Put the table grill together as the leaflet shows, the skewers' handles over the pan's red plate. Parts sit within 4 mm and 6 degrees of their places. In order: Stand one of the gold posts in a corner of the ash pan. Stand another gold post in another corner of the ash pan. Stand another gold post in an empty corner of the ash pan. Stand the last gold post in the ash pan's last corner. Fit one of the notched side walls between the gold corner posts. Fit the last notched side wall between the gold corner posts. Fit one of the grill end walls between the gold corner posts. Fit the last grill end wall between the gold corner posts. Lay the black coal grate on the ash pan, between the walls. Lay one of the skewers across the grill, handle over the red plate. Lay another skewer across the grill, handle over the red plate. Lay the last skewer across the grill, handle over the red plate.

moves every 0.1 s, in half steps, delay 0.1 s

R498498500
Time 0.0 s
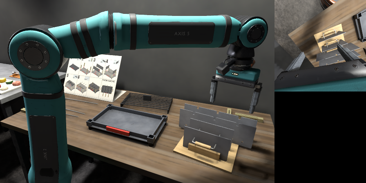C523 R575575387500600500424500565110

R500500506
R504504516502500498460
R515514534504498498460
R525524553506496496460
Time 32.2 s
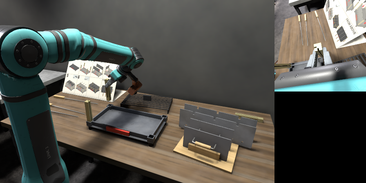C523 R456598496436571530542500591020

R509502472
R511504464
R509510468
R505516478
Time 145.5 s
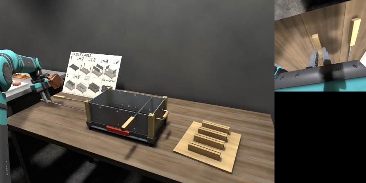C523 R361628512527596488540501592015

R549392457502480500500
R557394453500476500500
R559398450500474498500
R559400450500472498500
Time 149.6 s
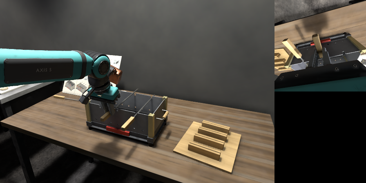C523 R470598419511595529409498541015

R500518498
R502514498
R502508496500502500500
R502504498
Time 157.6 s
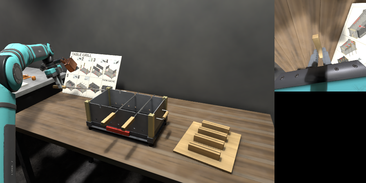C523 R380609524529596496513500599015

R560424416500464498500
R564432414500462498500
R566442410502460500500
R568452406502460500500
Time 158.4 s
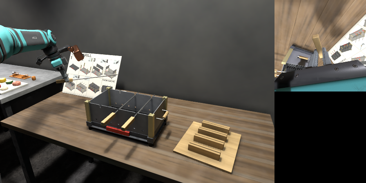C523 R404588491527595512462499592015

R571496398502460498500
R571498398502460498500
R571502400500460498500
R571504400500462498500
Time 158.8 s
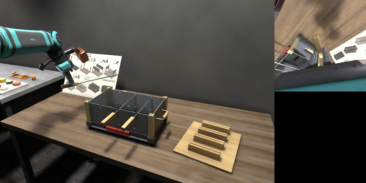C523 R418587472524595519438499579015

R571508400500464498500
R571510398502466498500
R571512398502468498500
R569514400500470498500
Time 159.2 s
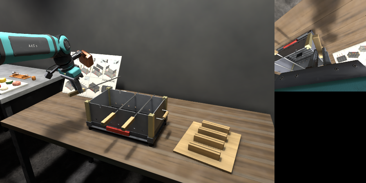C523 R432589454519595525421500561015

R570518402500474498500
R566520406500478500500
R552522423500484500500
R537522445500490498500
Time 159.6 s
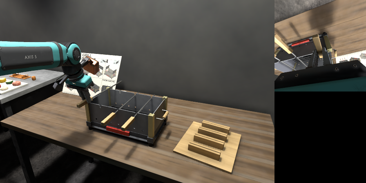C523 R445593435514595528411500546015

R519516472
hold
hold
hold
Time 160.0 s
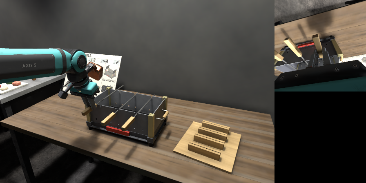C523 R450597428513595529409500542015

R500500498502500502500
R500504496
R502510496502500504500
R500516496
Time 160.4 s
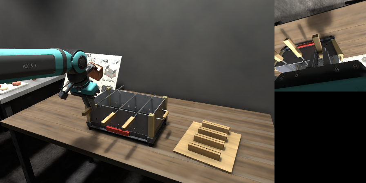C523 R450597428512595529409499542015

R500520498502500502500
R500520498
R502516498
R504514496
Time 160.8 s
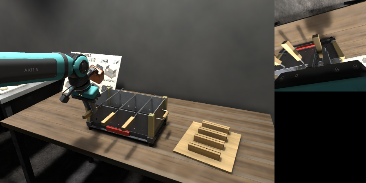C523 R450601428511595530409497541015

R504508496500504500500
R504504496
R504500496
R504500496498504500517
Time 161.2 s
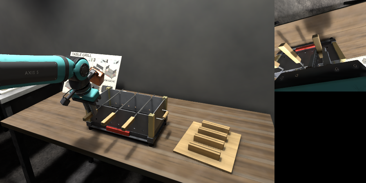C523 R450603428510595531409497541015

hold
hold
hold
hold
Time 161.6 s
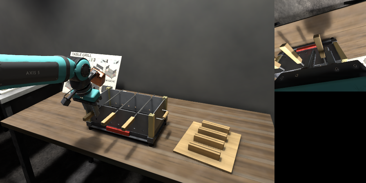C523 R451603427511595530409497542032

hold
hold
R500490498
R500480496
R498462494
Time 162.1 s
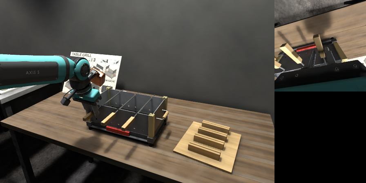C523 R451603427511595529410497543032

R494446488
R487428472
R481418456500500500540
R477418443500500500540
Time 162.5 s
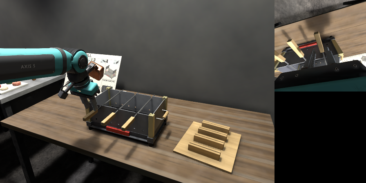C523 R450594425511595529410497543032

R474426441500500500540
R479444451500500500523
R485462464
R493480480
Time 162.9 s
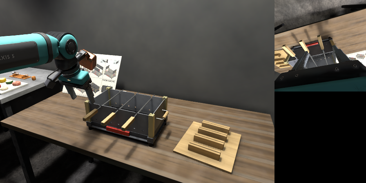C523 R445580415511595530410497543081

hold
hold
R498498498
hold
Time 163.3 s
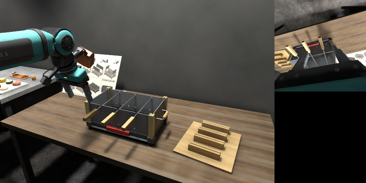C523 R445578413511595530410497543081

hold
hold
hold
hold
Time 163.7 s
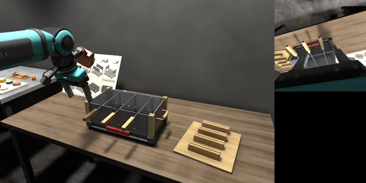C523 R445578413511595529410497543081

hold
hold
hold
hold
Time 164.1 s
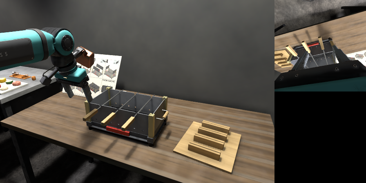C523 R445578413511595529410497543081

done
